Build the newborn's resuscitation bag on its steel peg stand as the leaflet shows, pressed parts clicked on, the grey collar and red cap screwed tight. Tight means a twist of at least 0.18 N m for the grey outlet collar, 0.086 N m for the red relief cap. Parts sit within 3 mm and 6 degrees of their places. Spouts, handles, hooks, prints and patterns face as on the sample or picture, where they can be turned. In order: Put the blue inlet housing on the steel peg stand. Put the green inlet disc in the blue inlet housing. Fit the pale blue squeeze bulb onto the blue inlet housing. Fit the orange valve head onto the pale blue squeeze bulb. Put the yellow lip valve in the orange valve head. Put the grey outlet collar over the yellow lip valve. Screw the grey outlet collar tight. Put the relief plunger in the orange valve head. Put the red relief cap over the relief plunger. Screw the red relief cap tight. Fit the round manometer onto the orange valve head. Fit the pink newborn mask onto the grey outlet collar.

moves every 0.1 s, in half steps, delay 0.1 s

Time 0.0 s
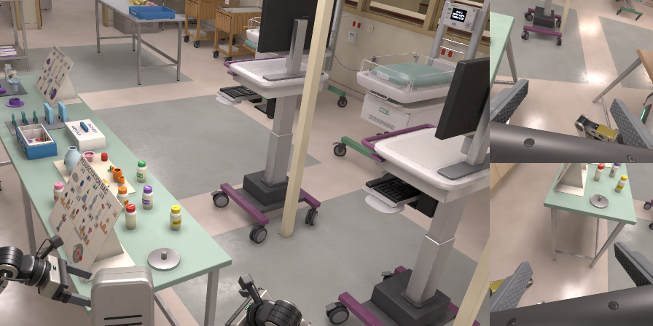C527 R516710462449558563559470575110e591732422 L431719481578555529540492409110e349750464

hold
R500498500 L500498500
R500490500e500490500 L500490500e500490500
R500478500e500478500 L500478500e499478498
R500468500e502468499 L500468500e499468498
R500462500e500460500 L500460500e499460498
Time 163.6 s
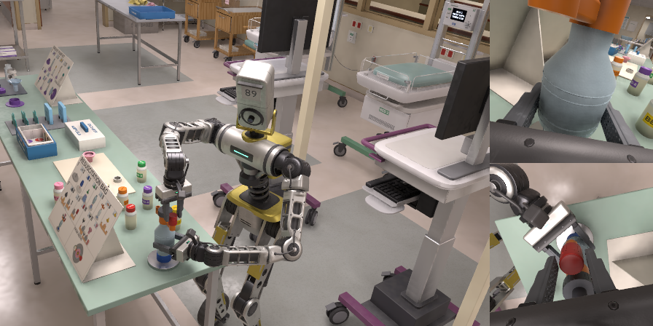C527 R467732585500600500441500419037e455688655 L455765598410509544544500590070e571766600

R500500500500394500500
R500500500500396500500
R500500500500396500500
R500500500500396500500
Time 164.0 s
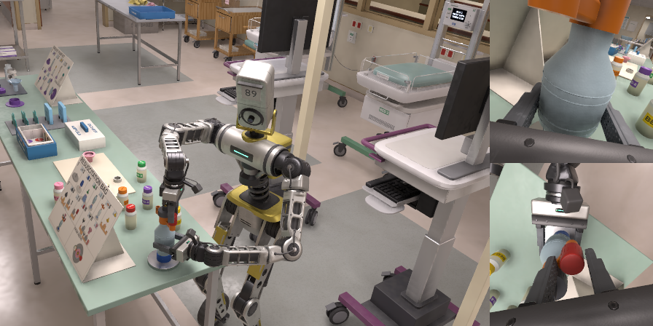C527 R467732585500600500507500400037e455689655 L455765598410509544544500590070e571766600

R500500500500396500500
R500500500500402500500
R500500500500440500500
R500500500500480500500
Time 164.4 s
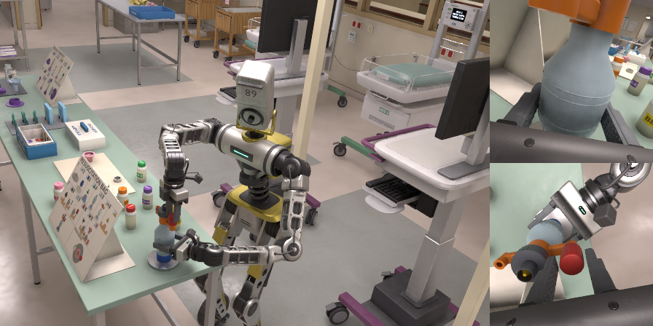C527 R467732585500600500572500430037e455690655 L455765598410509544544500590070e571766600

hold
hold
R500500500500500500463
hold
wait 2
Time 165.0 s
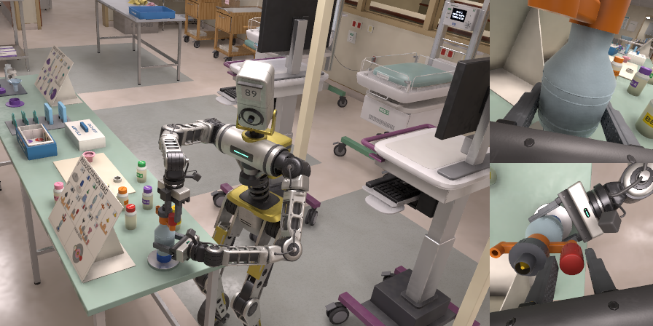C527 R467732585500600500574500433037e455690655 L455765598410509544544500590070e571766600

hold
hold
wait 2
R500500500500544500500
R500500500502588499500
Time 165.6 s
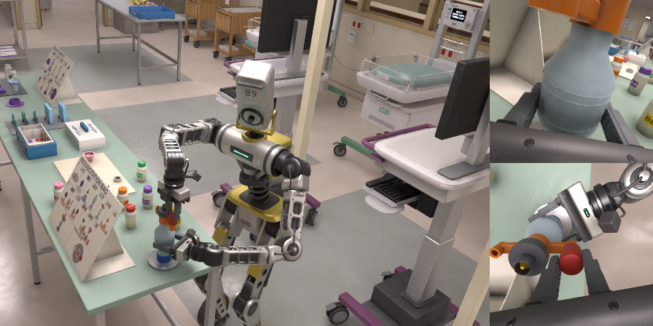C527 R467732585500600500565500424029e455690655 L455765598411509544544500590070e571766600

R500500500502604499500
R501500502500604500500
R501500502500604500500
R500500500500604500500
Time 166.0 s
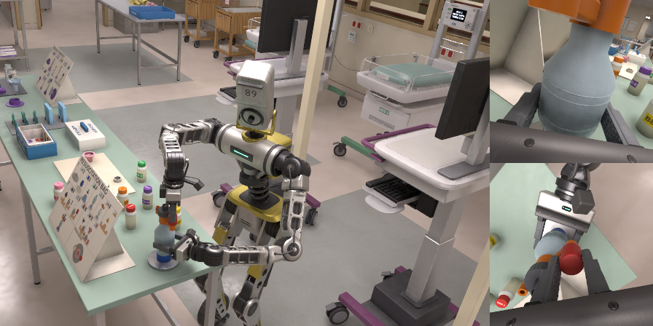C527 R467732585500600500491500400029e455689655 L455765598410509544544500590070e571766600

R500502500502606499500
R500502500500606500500
R500500500500604500500
R500500500500604500500
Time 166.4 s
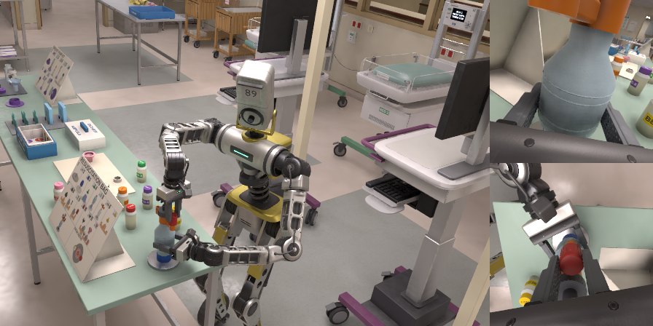C527 R467732585500600500422500437029e455688655 L455765598410509544544500590070e571766600

R500502500500604500500e504488500
R501502502500604500500
R501500502500604500500
R500502500500604500500
